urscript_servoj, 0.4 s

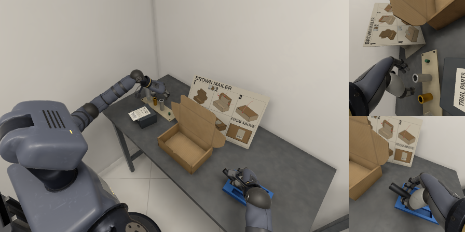R joints 39 73 -40 110 81 -50 33, 530 -292 105, -1 43 -90, 100 8 3, 17, tips 16 31 124, 24 63 125, 7 63 125, -10 43 56, -22 42 51. L joints 54 43 -32 81 63 -70 -46, 677 328 121, 34 24 -91, -57 82 0, 50, tips 15 -14 124, 24 -79 125, 6 -80 126, -10 -41 66, -21 -39 60. Torso joints 674. Base. Camera 99 -370 865, 49 50 -71, 70 -71 -1
servoj([0.6880, 1.2709, -0.7008, 1.9172, 1.4050, -0.8669, 0.5727]) # right
rq_move(209) # right
set_thumb([0.016, 0.031, 0.124]) # right
set_index([0.024, 0.063, 0.125]) # right
set_middle([0.007, 0.063, 0.125]) # right
set_ring([-0.010, 0.043, 0.056]) # right
set_little([-0.022, 0.042, 0.051]) # right
servoj([0.9379, 0.7519, -0.5529, 1.4120, 1.0992, -1.2298, -0.8029]) # left
rq_move(122) # left
set_thumb([0.015, -0.014, 0.124]) # left
set_index([0.024, -0.079, 0.125]) # left
set_middle([0.006, -0.080, 0.126]) # left
set_ring([-0.010, -0.041, 0.066]) # left
set_little([-0.021, -0.039, 0.060]) # left
set_torso([0.674])
set_base([0.000, 0.000, 0.0000])

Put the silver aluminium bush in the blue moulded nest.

servoj([0.6907, 1.2966, -0.7367, 1.8534, 1.2830, -0.9388, 0.4578]) # right
rq_move(248) # right
set_thumb([0.018, 0.042, 0.121]) # right
set_index([0.023, 0.059, 0.124]) # right
set_middle([0.006, 0.058, 0.123]) # right
set_little([-0.021, 0.041, 0.051]) # right
servoj([0.9362, 0.7526, -0.5528, 1.4157, 1.0942, -1.2238, -0.8005]) # left
set_middle([0.006, -0.080, 0.125]) # left
set_base([0.000, 0.000, 0.0001])
